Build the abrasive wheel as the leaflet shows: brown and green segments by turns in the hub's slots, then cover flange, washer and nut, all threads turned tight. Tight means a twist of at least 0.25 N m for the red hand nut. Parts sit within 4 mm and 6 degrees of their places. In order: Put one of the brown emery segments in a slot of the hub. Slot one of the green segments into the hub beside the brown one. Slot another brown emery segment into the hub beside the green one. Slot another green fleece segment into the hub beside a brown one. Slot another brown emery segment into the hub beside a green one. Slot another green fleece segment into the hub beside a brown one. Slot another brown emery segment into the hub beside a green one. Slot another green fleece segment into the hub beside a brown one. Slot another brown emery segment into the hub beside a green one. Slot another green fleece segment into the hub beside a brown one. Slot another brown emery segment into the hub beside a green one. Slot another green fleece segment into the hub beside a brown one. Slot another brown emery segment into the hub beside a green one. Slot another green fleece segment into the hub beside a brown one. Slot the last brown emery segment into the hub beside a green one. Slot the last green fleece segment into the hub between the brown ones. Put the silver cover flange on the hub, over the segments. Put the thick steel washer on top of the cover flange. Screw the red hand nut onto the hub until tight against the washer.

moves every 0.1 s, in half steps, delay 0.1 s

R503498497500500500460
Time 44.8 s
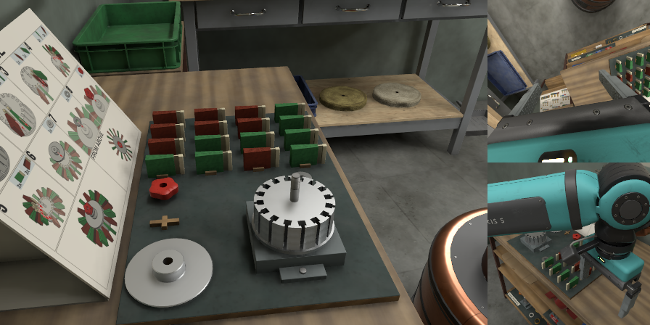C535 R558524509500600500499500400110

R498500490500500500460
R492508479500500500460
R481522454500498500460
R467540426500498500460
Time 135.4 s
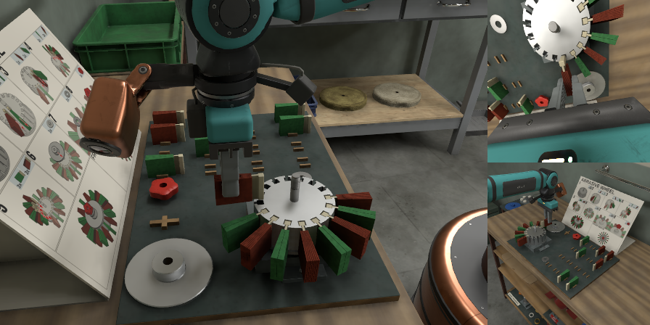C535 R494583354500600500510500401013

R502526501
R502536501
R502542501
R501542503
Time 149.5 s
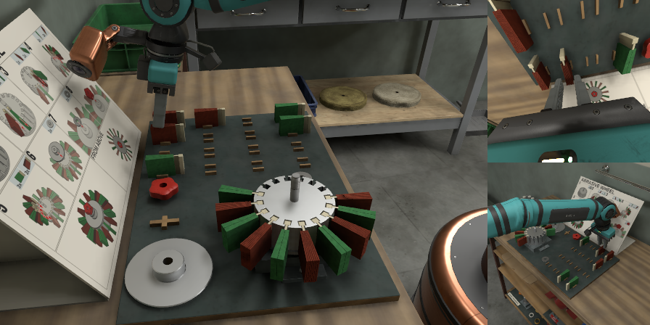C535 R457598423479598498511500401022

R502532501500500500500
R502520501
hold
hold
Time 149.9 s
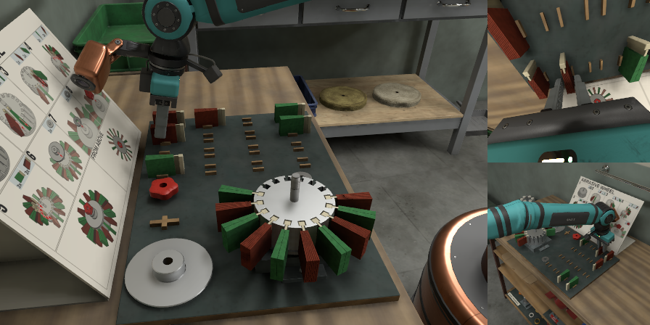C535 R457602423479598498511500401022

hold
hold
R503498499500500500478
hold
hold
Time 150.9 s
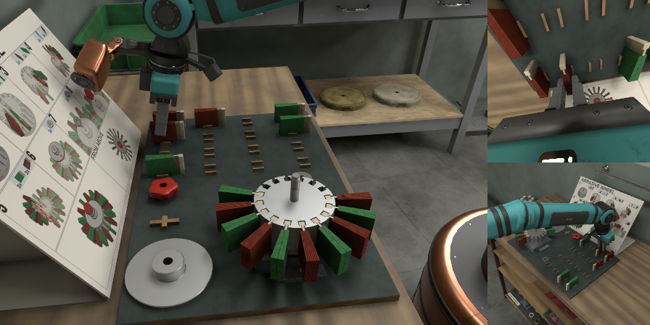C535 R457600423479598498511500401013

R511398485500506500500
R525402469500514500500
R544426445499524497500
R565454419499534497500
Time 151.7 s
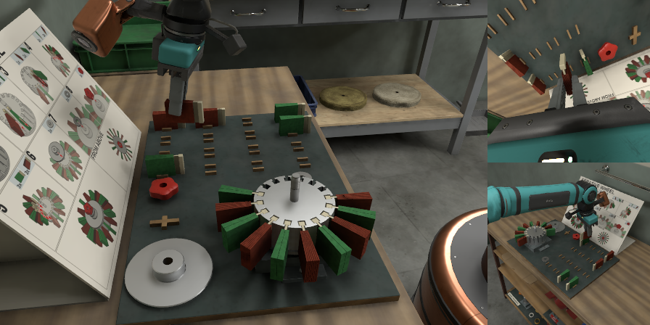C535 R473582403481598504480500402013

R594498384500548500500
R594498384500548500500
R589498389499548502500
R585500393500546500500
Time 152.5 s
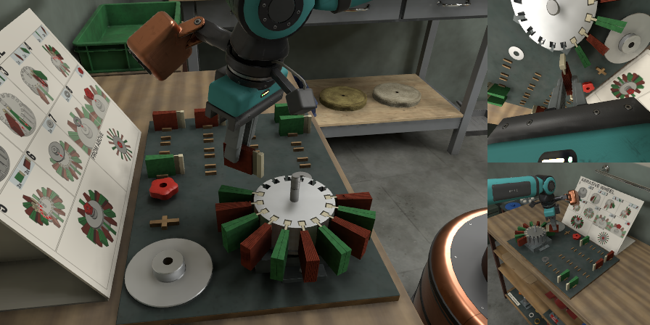C535 R496582372484598512440500420013

hold
hold
hold
hold
hold
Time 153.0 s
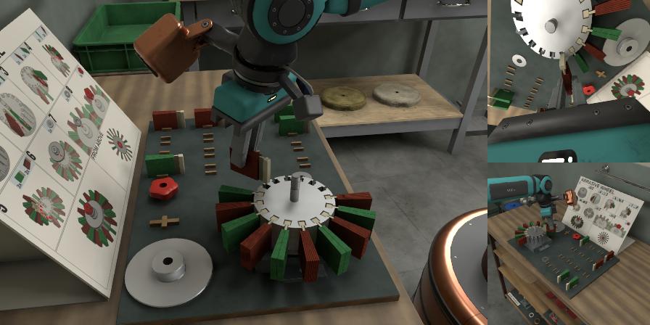C535 R498582370484598513437500422013

hold
R503498503
hold
hold
R501498503
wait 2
R502500501
R502506501
R502512501
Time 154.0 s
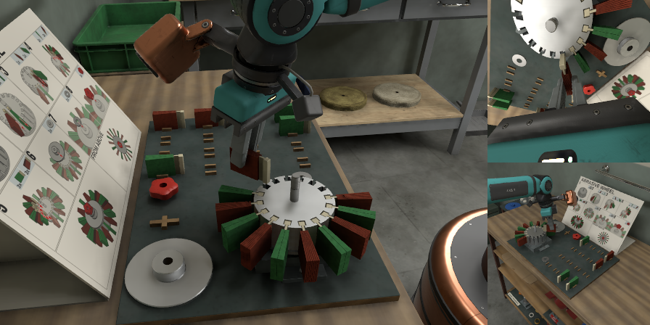C535 R498583371484598513437500422013

R502518501
R502526501
R504534502
R504542502
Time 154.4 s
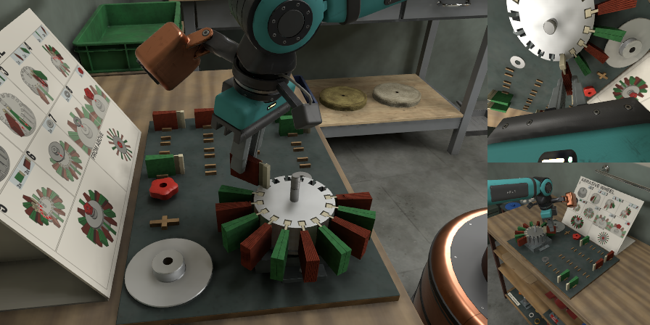C535 R498586370484598513437500422013

R502542501
R502534501
R501524503
hold
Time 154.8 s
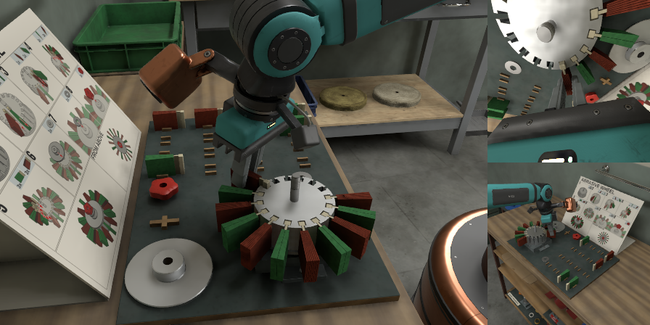C535 R498592370484598513437500422013

hold
R502500501
hold
R502498501
hold
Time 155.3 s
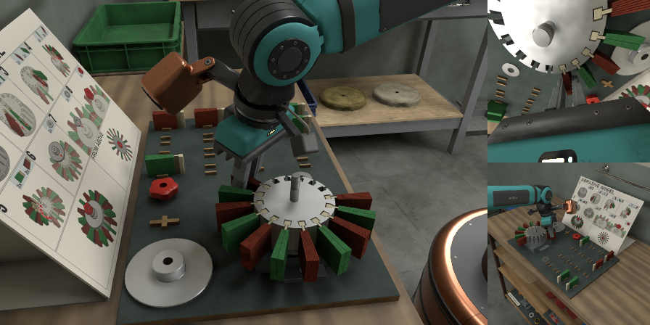C535 R498594371484598513437500422013

R502498501500498500510
R502498501500498500509
hold
hold
R501492503
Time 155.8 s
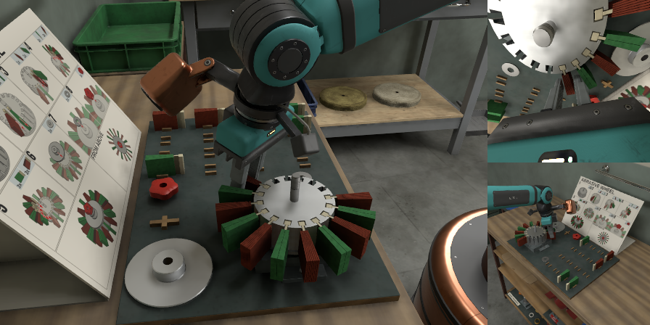C535 R498595370484598513438500421022

R501474503
R501454503
R501448503
R496456505499496502500
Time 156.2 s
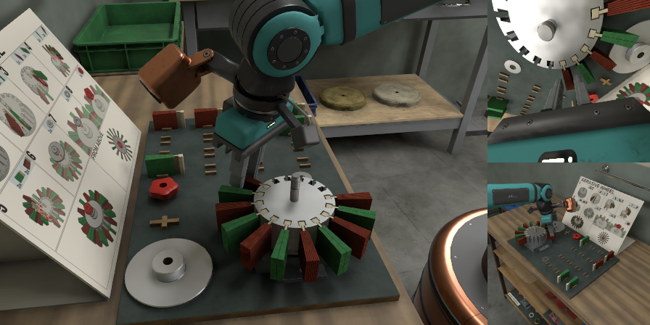C535 R498591371484598513438500421022

R477472516500486500500
R455488532500474500500
R426502552499456497500
R401512570498442499500
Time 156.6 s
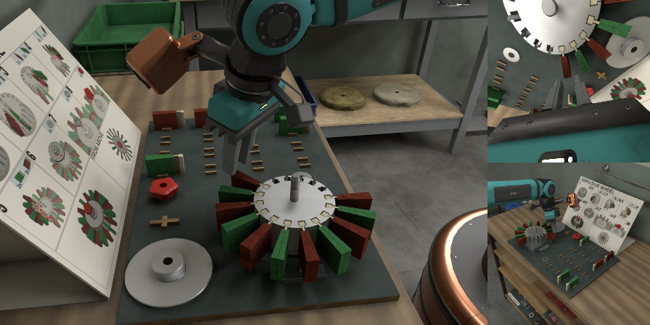C535 R493587373483598511445500416022

R385522580498432499500
R377528585499428502500
R379530584499428502500
R389528577500434504500
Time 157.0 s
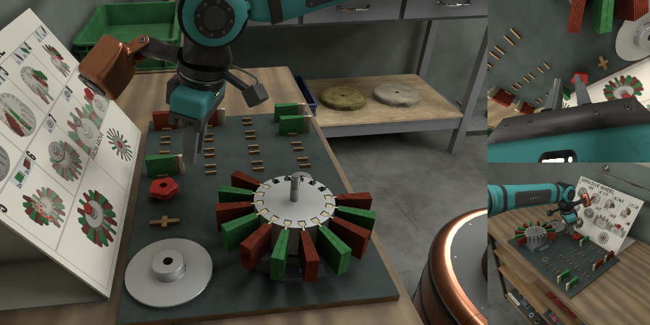C535 R475590385481598504479500402022

R411520561500448504500
R437512544500462504500
R464506526
R484502512499490502500
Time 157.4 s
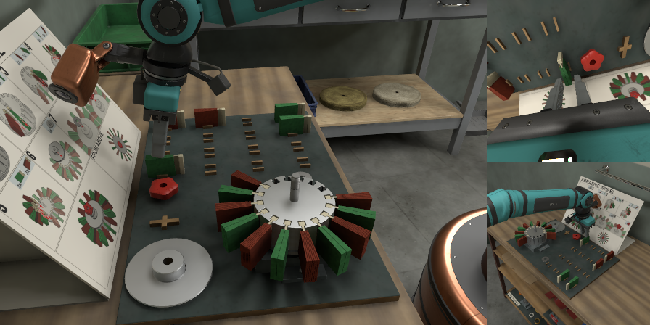C535 R461594395480598498509500400022

hold
R501496503
hold
hold
R502512501
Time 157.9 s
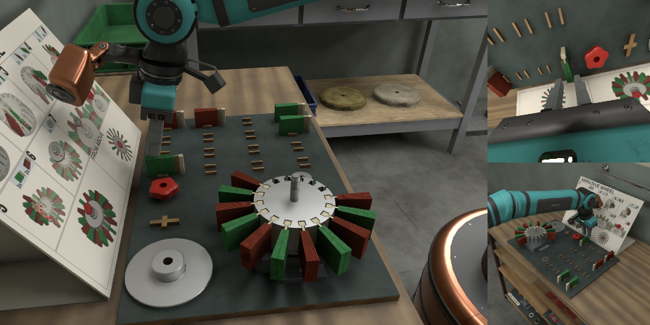C535 R460594396479598497510500401022

R503526499500498500500
R503538499
R503540499
R502530501
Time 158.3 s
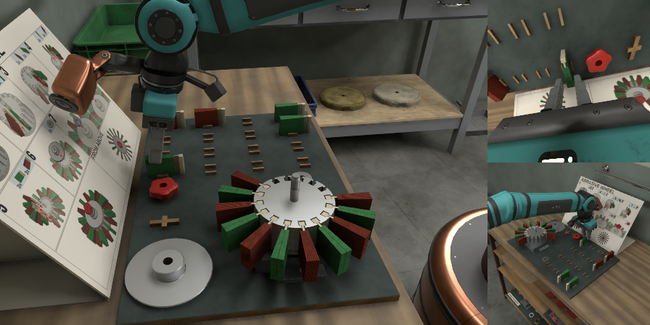C535 R460599396479598497511500401022

R502520501
hold
hold
R502500501
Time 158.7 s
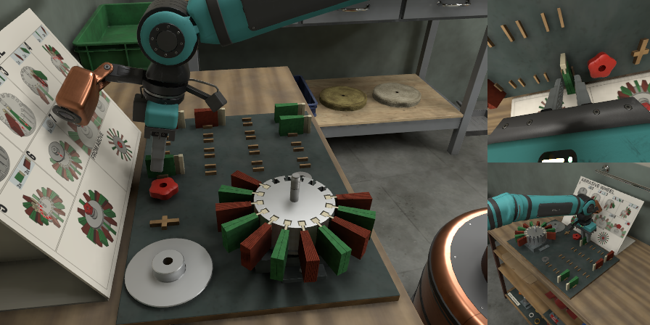C535 R460602396479598497511500401022

hold
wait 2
R502496501500500500478
hold
hold
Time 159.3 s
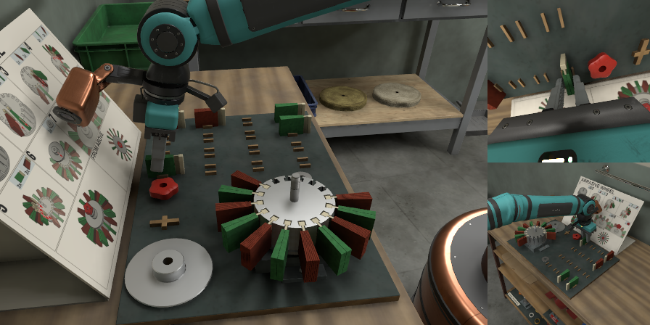C535 R460602396479598497511500401014

hold
R502494501
R502478501
R502456501
R503424499500502500500
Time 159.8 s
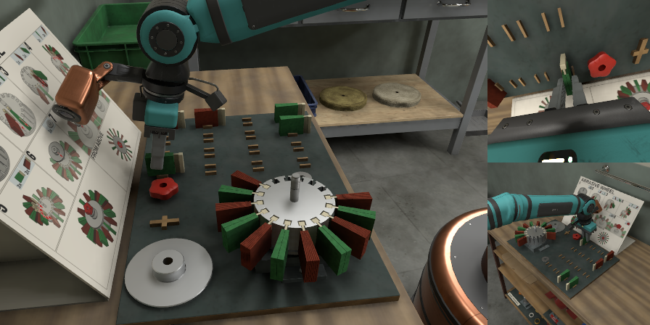C535 R460601396479598497511500401013

R508402497500506500500
R524398491501518498500
R546412481499532497500
R573442469500552496500
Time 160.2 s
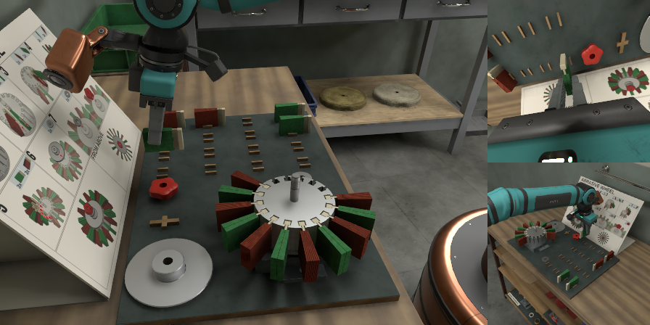C535 R462587395480598499506500400013

R595468459500568496500
R611486453500580496500
R619494450500588496500
R621496449501590498500
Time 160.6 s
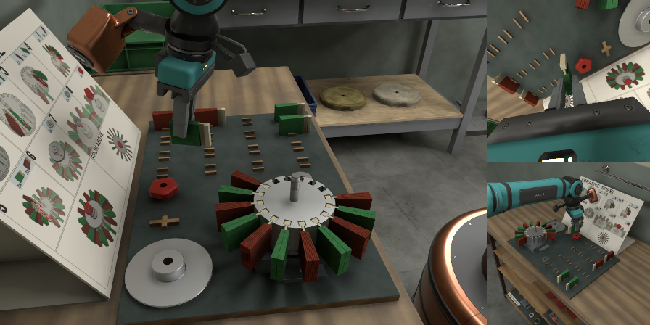C535 R476582389483598505469499405013

R620498448503590499500
R616500451504586502500
R606502453504580502500
R586502464504564502500
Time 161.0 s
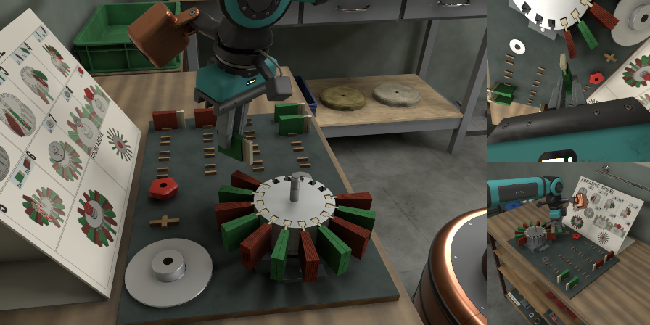C535 R495582380487598514428500431013

R562500475504544502500
R534500487502526501500
R518498495
hold
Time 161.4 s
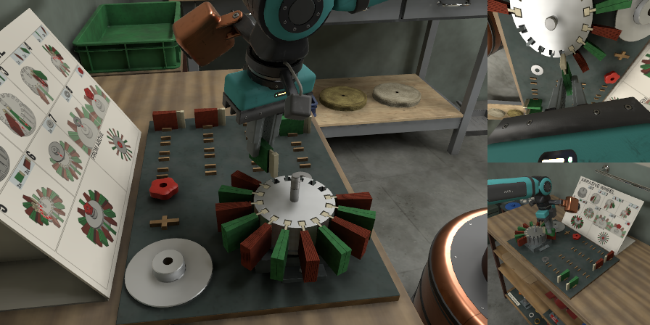C535 R504582376490598518413500451013

hold
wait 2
R502502501500498500500
R502506501500496500500
R502510501
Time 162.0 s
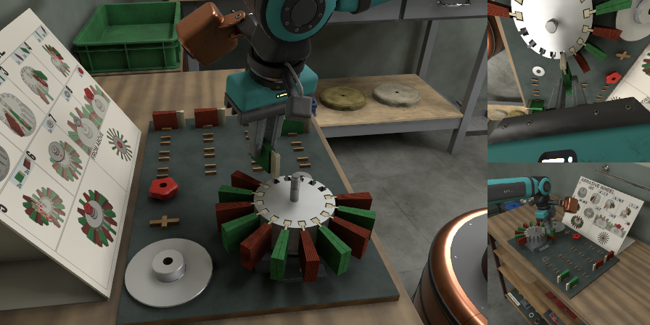C535 R505583376490598518412500452013

R502516501500496500500
R502526501
R502536501
R502542501
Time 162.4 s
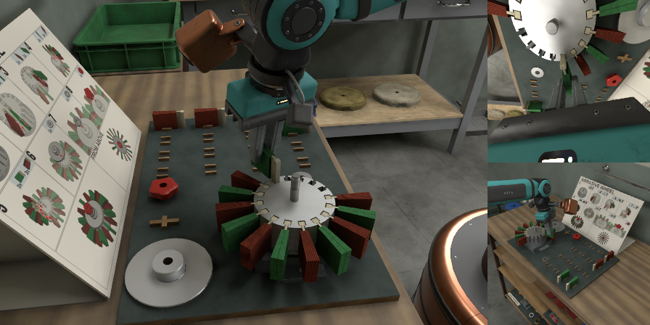C535 R505586376490598518413500450013

R502542501
R502534501
R502524501
hold
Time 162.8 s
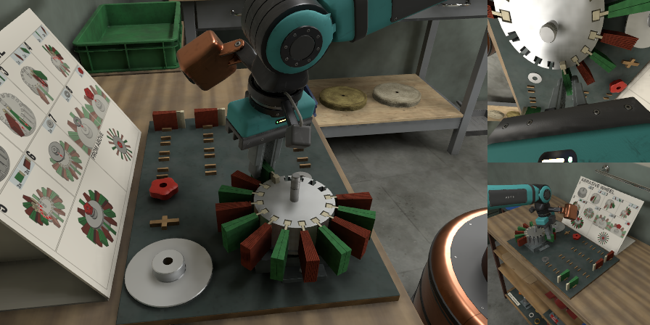C535 R504592376490598518413500450013

hold
R501500503
hold
hold
hold
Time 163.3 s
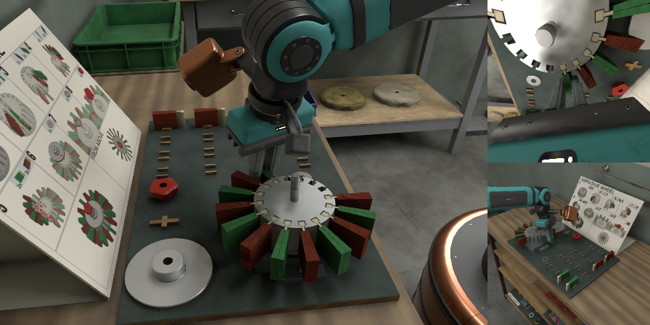C535 R504594376490598518413500450013

R502496501500500500510
R502496501500500500509
hold
hold
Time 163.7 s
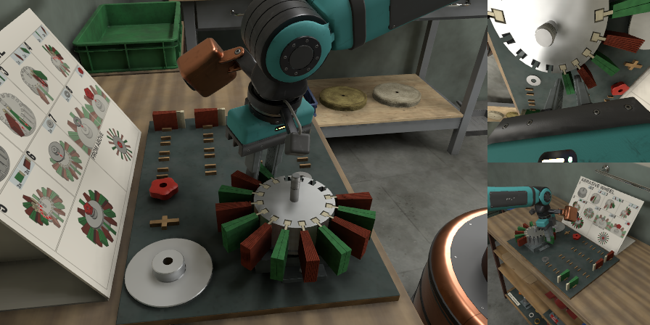C535 R504594376490598518413500450022

R502494501
R502476501
R502456501
R503448503
R500454509500496500500
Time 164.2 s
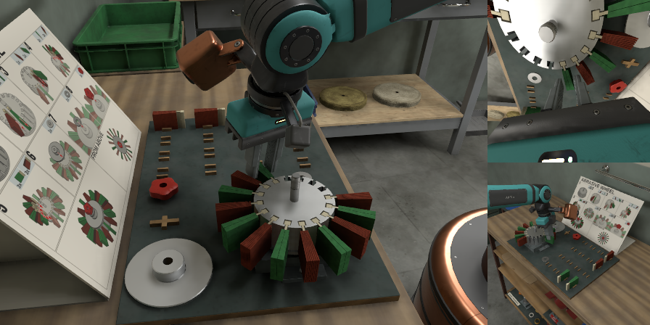C535 R504590376490598518413500450022

R490470528500488496500
R479484552499474493500
R465494583496458489500
R455496609495444487500
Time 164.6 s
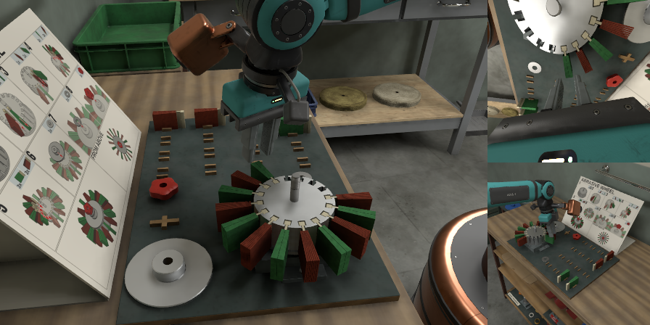C535 R502586382491598517420503440022

R447498628495436487500
R443502637495432487500
R442508640493428486500
R441514642492428488500
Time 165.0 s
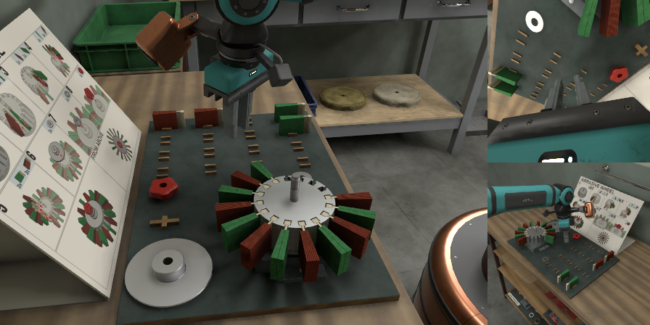C535 R493587403494599510447506415022

R439524641492426488500
R440530640491428490500
R444530635493430492500
R449528624492436494500
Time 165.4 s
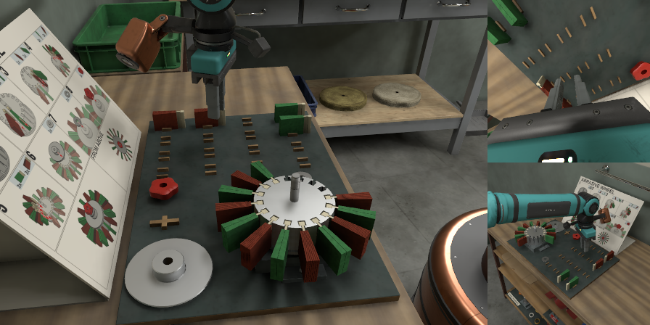C535 R484590423498600504481504402022

R461520597494450495500
R473514569495464498500
R485506539
R494500517500490500500
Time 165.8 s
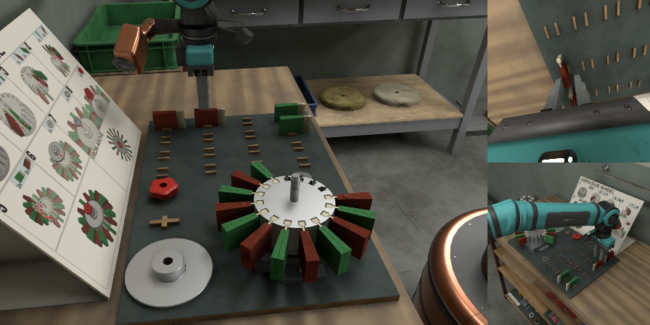C535 R477594439500600500509500400022

hold
R500498500
R500498500500500500500
hold
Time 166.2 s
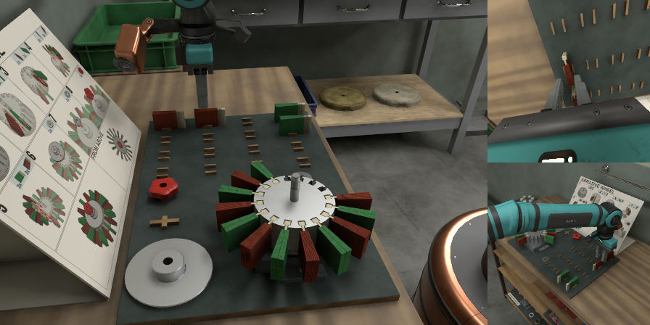C535 R477594439500600500511500401022

R503500499
R503512499
R503526499
R501536498
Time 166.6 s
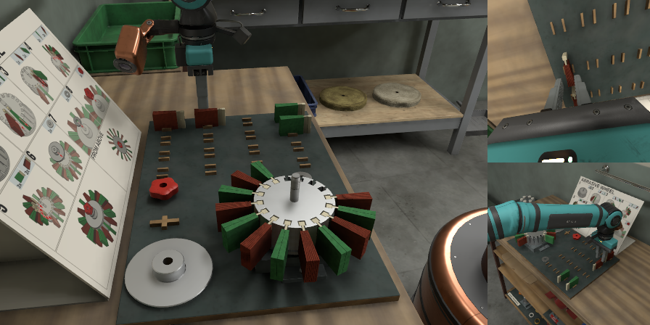C535 R477595440500600500511500401022

R501540498
R503532499
R503520499
hold
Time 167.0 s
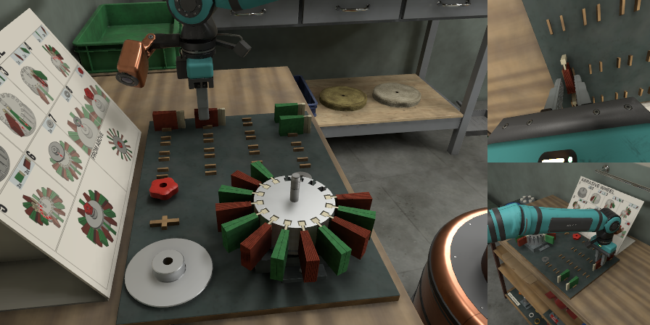C535 R477602439500600500511500401022

hold
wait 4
R502498496
hold
hold
